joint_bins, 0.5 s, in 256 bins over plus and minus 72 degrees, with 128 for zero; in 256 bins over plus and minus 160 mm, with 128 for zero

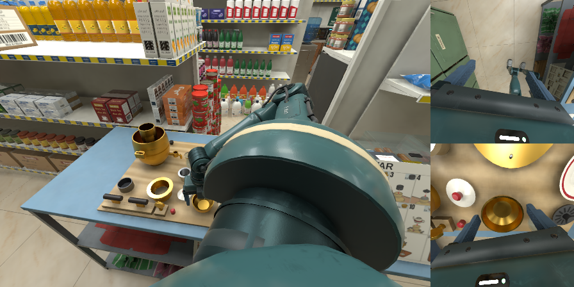R joints 47 88 -85 127 -116 62 102, 268 -367 848, 0 0 -100, -84 -54 0, 100. L joints -35 126 35 95 118 -83 24, 452 369 1133, 0 0 -100, 0 -100 0, 110. Torso joints 449. Base. Head -63 38. Camera 69 -77 1389, 36 -70 -62, -89 -46 0

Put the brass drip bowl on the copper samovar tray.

128 128 128 128 128 128 128 181 128 128 128 128 128 128 128 255 128 128 128 128 128 128
